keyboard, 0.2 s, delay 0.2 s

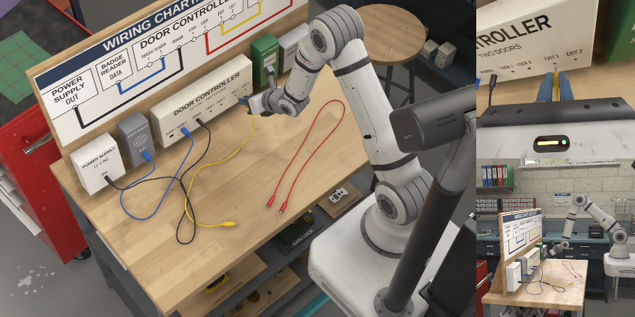R -16 1429 1232, -60 59 54, 76 21 62, 11. Base. Camera 1517, -2 81 58, 100 3 0

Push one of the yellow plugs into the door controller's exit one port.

> a3 r1 w3 x11
